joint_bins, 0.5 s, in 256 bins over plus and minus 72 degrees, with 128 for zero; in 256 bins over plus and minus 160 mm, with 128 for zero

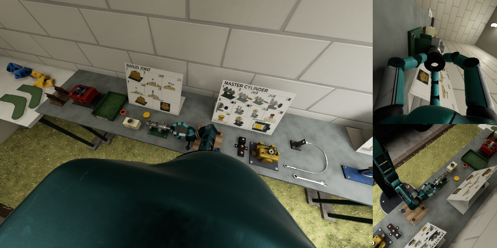R joints -6 15 61 48 -96 -90, 378 259 71, -18 98 0, 32 6 95, 40, tips 0 -28 152, 24 14 152, -26 15 152. Torso joints 774. Base. Camera 89 29 801, 44 21 -87, 43 -90 0

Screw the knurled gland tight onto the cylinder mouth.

126 127 129 129 130 129 44 129 127 128 128 128 128 128 129 128 128 128 128 128
